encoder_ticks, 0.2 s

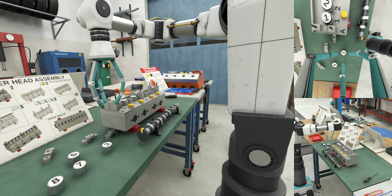R joints 99 23 -90 102 -85 91 101, 439 28 958, 0 -1 -100, -93 37 0, 43, tips 0 -27 199, 24 14 199, -24 14 199. Torso joints 319. Base. Camera 49 368 1083, 53 -82 -23, -84 -54 -4
3174,2309,1022,3212,1083,3089,3195,43,0,-27,199,24,14,199,-24,14,199,319,0,0,2048

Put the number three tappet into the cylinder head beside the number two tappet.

3114,2269,977,3205,1015,3027,3213,42,0,-27,199,24,14,199,-24,14,199,319,0,0,2048
